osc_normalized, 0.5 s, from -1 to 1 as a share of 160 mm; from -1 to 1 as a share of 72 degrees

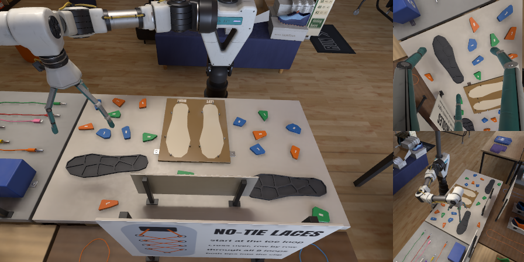R 503 -498 200, 0 0 -100, -63 78 0, 175, tips 0 -96 200, 83 48 200, -83 48 200. Base. Camera 992 -161 733, -63 3 -78, 1 100 3

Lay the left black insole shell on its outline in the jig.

[0.079, -0.032, -0.169, -0.005, -0.003, -0.023, -0.77, 0.000, 0.085, 0.001, -0.072, -0.043, 0.001, 0.072, -0.043, 0.001, 0.000, 0.000, 0.000]
